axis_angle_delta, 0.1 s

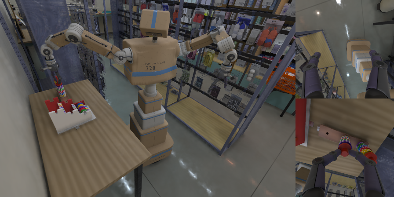R -146 -719 169, 0 0 -100, -86 -51 0, 19, tips 0 -18 146, 0 18 147. L 453 280 235, 0 0 -100, 0 -100 0, 126, tips 0 75 146, 0 -74 147. Base. Camera 1016 -545 772, -71 37 -60, 42 90 5

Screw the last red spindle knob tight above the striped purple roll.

right position: 0.0 0.0 -0.1; gripper: 0.0; thumb: 0.0 0.6 0.0; index: 0.0 -0.5 0.0
base: 0.0 0.0 0.0
